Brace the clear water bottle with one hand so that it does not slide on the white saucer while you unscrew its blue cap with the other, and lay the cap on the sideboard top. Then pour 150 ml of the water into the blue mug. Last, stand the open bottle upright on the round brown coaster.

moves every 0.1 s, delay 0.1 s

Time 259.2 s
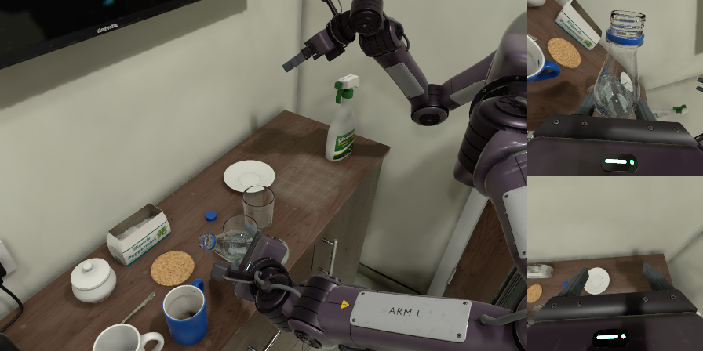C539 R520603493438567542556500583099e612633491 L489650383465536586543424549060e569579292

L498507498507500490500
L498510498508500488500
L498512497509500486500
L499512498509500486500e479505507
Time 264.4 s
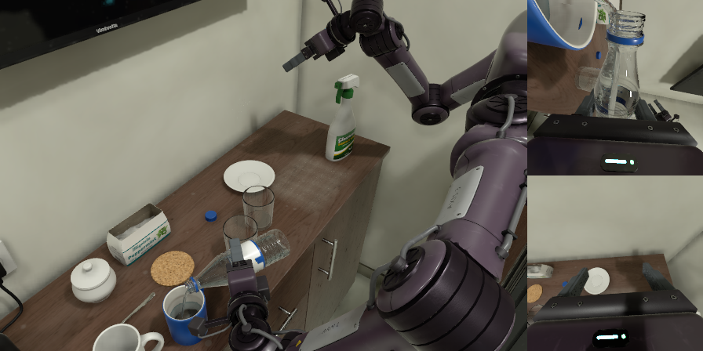C539 R520603493438567542556500583099e613632491 L486657381481517597491402515059e543580303

hold
hold
hold
hold
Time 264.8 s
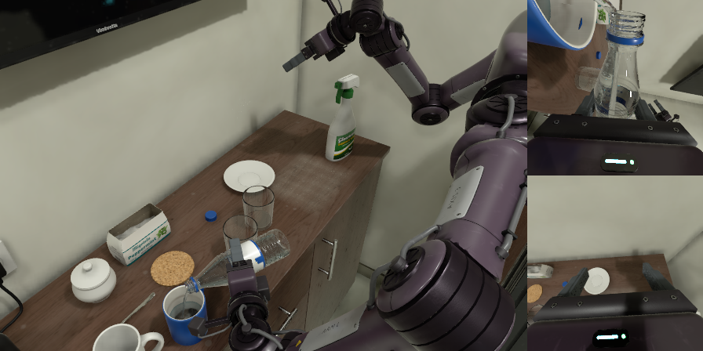C539 R520603493438567542556500583099e613632491 L486657381481517597491402515059e543580303

hold
hold
L501500500500500501500
L501502500498500503500
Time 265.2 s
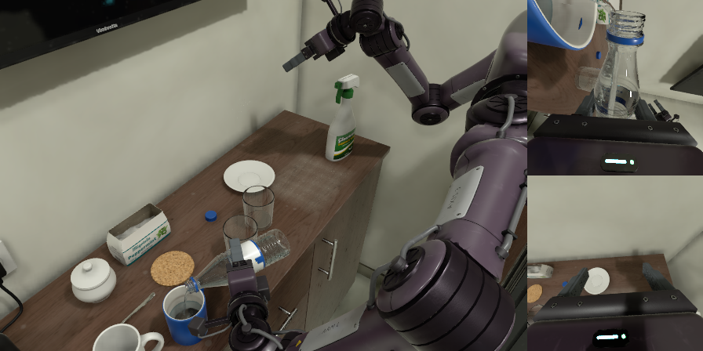C539 R520603493438567542556500583099e613632491 L486657381481517597491402515059e543580303

L502503501496500507500
L502503501494500510500
L502501500492499513500e507494494
L502497500490500515500
